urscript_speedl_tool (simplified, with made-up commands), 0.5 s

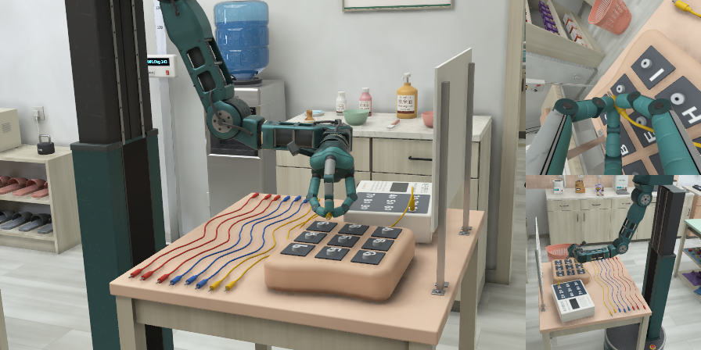R 118 408 1325, -13 66 -74, 13 75 65, 5, tips 0 -8 148, 11 6 150, -10 6 150. Base. Camera 552, -1 24 97, 100 4 0

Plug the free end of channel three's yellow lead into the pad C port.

speedl(in_tool([0.032, -0.012, -0.179, -0.12, 0.00, 0.11]), a=5)
rq_move(255)
set_thumb([0.000, 0.000, 0.000])
set_index([0.000, 0.000, 0.000])
set_middle([0.000, 0.000, 0.000])
set_base([0.000, 0.000, 0.000])
